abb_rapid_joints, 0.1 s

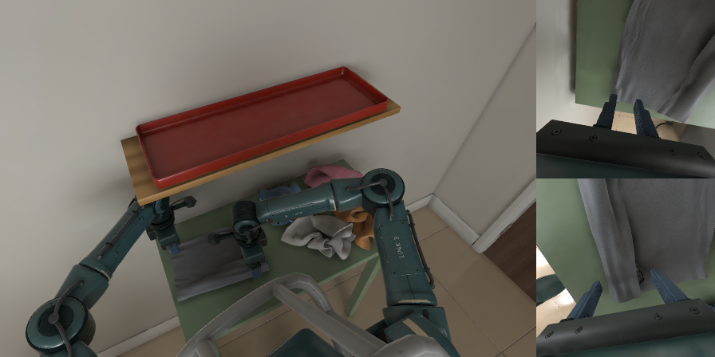R joints 106 27 -110 100 -78 76 -15, 446 -85 36, 0 0 -100, 100 -9 0, 85. L joints 97 15 -101 60 100 -85 -46, 581 96 47, 0 0 -100, -100 0 0, 30. Torso joints 250. Base. Camera 53 44 836, 60 -29 -75, -44 -90 -1
T_ROB_R: MoveAbsJ [105.5,26.5,-109.6,100.3,-78.2,75.8,-15.1], vmax, fine, tool0;
T_ROB_R: g_MoveTo 84.9;
T_ROB_L: MoveAbsJ [96.7,14.7,-101.2,59.8,100.5,-85.4,-46.1], vmax, fine, tool0;
T_ROB_L: g_MoveTo 30.0;
Set_torso [250.5];
Set_base [0.0,0.0,0.0];

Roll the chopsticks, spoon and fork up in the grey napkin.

T_ROB_R: MoveAbsJ [104.5,26.5,-110.4,100.6,-79.6,74.5,-14.3], vmax, fine, tool0;
Set_base [-0.2,0.0,0.0];
